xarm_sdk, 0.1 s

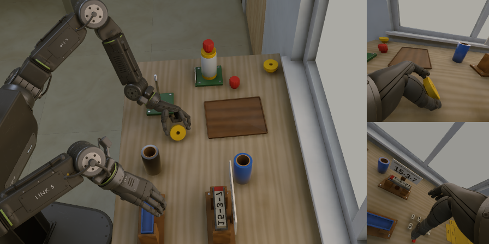R 557 -114 305, 0 0 -100, 100 0 0, 81, tips 13 -10 103, 18 89 104, 3 90 105, -11 90 102, -24 88 86. L 521 303 36, 38 -65 -66, -86 -50 0, 63, tips 13 -2 104, 19 -79 107, 5 -77 105, -8 -34 55, -18 -33 50. Base. Camera 827 -567 1239, -19 59 -78, 97 22 -7
right.set_servo_cartesian([556.9, -114.3, 305.3, -179.9, 0.1, 90.0])
right.set_gripper_position(850)
right.move_thumb(12.5, -10.4, 103.3)
right.move_index(17.7, 89.0, 104.3)
right.move_middle(3.3, 89.6, 105.3)
right.move_ring(-10.5, 89.9, 102.2)
right.move_little(-23.7, 87.8, 85.8)
left.set_servo_cartesian([520.8, 302.9, 36.4, 179.8, -48.5, -59.7])
left.set_gripper_position(668)
left.move_thumb(12.6, -2.3, 104.4)
left.move_index(19.4, -79.1, 107.1)
left.move_middle(5.5, -77.4, 105.3)
left.move_ring(-8.0, -34.3, 55.5)
left.move_little(-18.3, -32.6, 50.0)
base.move(0.0, 0.0, 0.0)

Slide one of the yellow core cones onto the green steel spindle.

right.set_servo_cartesian([556.5, -114.5, 305.5, -179.8, 0.1, 90.0])
left.set_servo_cartesian([521.3, 303.0, 31.9, 179.9, -48.4, -59.7])
left.set_gripper_position(641)
left.move_thumb(12.6, -7.3, 104.5)
left.move_index(20.3, -86.9, 105.2)
left.move_middle(5.5, -72.4, 105.3)
left.move_ring(-8.1, -34.3, 55.1)
left.move_little(-18.2, -32.6, 50.0)
base.move(0.1, 0.2, 0.0)
